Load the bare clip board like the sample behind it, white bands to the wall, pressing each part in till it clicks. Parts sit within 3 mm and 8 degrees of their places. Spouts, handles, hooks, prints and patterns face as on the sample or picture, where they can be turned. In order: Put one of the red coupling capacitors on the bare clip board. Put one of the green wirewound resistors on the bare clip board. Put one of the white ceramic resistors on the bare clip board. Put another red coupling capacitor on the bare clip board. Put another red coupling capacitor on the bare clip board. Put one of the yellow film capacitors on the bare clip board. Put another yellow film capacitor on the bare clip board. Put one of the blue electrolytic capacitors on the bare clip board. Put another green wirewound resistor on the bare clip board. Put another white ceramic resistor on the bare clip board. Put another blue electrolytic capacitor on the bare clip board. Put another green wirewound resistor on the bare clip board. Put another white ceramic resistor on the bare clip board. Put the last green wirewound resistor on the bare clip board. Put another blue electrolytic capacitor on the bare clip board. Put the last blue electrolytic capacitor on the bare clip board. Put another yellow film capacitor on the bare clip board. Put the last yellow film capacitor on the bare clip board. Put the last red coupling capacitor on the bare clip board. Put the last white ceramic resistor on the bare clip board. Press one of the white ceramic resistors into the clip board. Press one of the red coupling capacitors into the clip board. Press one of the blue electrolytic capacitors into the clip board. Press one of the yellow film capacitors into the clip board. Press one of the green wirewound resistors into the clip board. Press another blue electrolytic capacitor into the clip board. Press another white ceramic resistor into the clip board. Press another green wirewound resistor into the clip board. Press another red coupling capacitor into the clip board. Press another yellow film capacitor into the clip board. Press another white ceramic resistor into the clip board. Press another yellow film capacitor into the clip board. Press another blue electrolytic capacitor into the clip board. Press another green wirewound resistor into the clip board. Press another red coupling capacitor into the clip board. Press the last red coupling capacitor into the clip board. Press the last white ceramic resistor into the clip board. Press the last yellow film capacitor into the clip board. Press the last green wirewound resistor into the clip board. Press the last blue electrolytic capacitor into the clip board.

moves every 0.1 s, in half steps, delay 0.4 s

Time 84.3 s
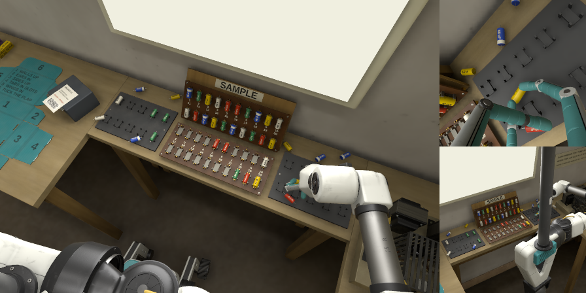C562 R558712337503590544493545411049t500553654i518509700m482509700e555633216

R497500497514500498500
hold
hold
hold
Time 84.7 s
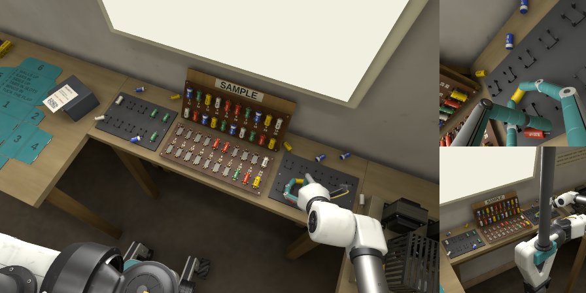C562 R557712336504574567494567426049t500553654i517509700m482509700e548631202

hold
R498498501
hold
Ri510506500m493504500
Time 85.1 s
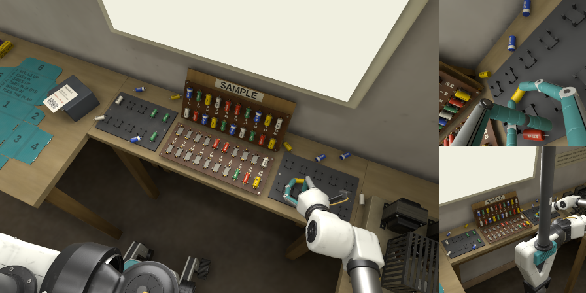C562 R557712336505570572494572431049t500553654i518509700m482509700e547631200

Ri514508500m490506500
Ri515508500m487507500
Ri506503500m494504500
Ri496498500m503500500
Ri493497500m507498500
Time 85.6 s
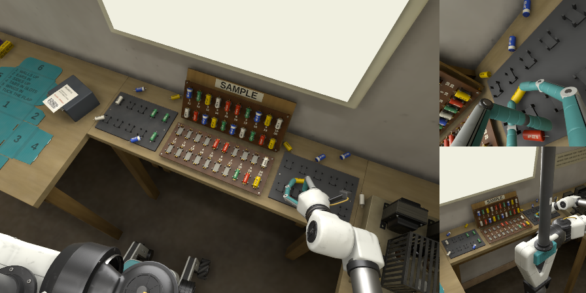C562 R558712336505570572494572431054t500553654i520511699m479510700e547631200

Ri494497500
Rm503499499
Ri498500500
Ri499500500
